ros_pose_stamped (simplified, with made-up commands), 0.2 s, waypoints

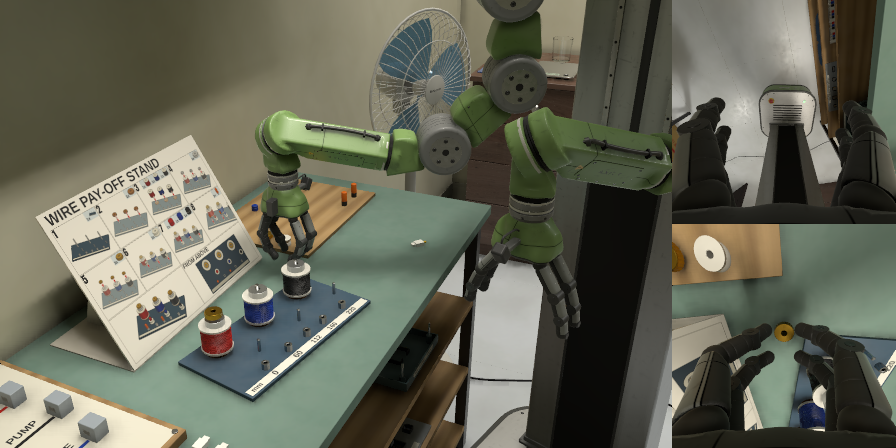R 346 -505 55, 0 0 -100, -22 98 0, 24, tips 19 -20 146, 18 20 147, -18 20 146, -18 -20 147. L 388 35 171, 0 0 -100, 0 -100 0, 126, tips 18 74 147, 18 -74 147, -18 -74 147, -18 74 147. Base. Camera 1205 430 748, -65 -61 -45, -67 74 -3
right_pose: {position: {x: 0.3464, y: -0.5053, z: 0.0546}, orientation: {x: 0.109, y: -0.994, z: 0.001, w: 0.000}}
right_gripper: {position: 0.0244}
right_thumb: {thumb_x: 0.0187, thumb_y: -0.0204, thumb_z: 0.1461}
right_index: {index_x: 0.0184, index_y: 0.0201, index_z: 0.1466}
right_middle: {middle_x: -0.0184, middle_y: 0.0198, middle_z: 0.1463}
right_ring: {ring_x: -0.0184, ring_y: -0.0200, ring_z: 0.1466}
left_pose: {position: {x: 0.3876, y: 0.0347, z: 0.1710}, orientation: {x: -1.000, y: 0.000, z: 0.001, w: 0.001}}
left_gripper: {position: 0.1261}
left_thumb: {thumb_x: 0.0184, thumb_y: 0.0740, thumb_z: 0.1466}
left_index: {index_x: 0.0184, index_y: -0.0741, index_z: 0.1465}
left_middle: {middle_x: -0.0184, middle_y: -0.0741, middle_z: 0.1465}
left_ring: {ring_x: -0.0184, ring_y: 0.0741, ring_z: 0.1465}
base: {forward: 0.0000, left: 0.0000, turn_left: 0.000}

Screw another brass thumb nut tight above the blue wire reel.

right_pose: {position: {x: 0.3475, y: -0.5045, z: 0.0511}, orientation: {x: 0.076, y: -0.997, z: -0.002, w: 0.000}}
right_gripper: {position: 0.0243}
right_thumb: {thumb_x: 0.0188, thumb_y: -0.0208, thumb_z: 0.1460}
right_index: {index_x: 0.0184, index_y: 0.0200, index_z: 0.1465}
right_middle: {middle_x: -0.0184, middle_y: 0.0199, middle_z: 0.1463}
right_ring: {ring_x: -0.0184, ring_y: -0.0201, ring_z: 0.1465}
left_pose: {position: {x: 0.3875, y: 0.0346, z: 0.1710}, orientation: {x: -1.000, y: 0.000, z: 0.001, w: 0.001}}
